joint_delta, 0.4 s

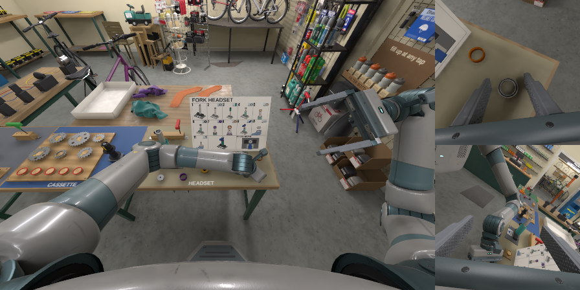R joints 25 45 13 115 130 -97 116, 432 -274 390, -9 96 -27, 89 19 40, 128. L joints 59 6 -93 105 -149 68 52, 500 -207 30, 35 -47 -81, -80 -60 1, 63. Torso joints 805. Base. Head 0 50. Camera 132 -3 676, 64 0 -77, 0 -100 0

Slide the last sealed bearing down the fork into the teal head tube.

L498502498498496497499500 B500500500
